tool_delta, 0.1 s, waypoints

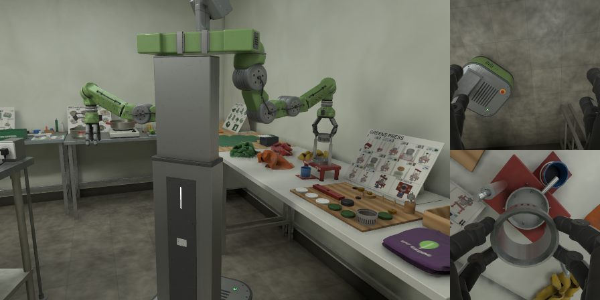R 539 293 1752, -1 100 -1, -89 0 46, 59, tips 19 -38 146, 18 37 146, -18 38 146, -18 -38 146. L -677 328 1677, 0 100 0, -24 0 97, 126, tips 18 74 147, 18 -74 147, -18 -74 147, -18 74 147. Base. Camera 530, 0 22 98, 100 -1 0

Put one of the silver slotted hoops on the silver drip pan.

R496500532500499508485t500512498i500480496m500482497r500519496 L500499500500500500500 B500500500
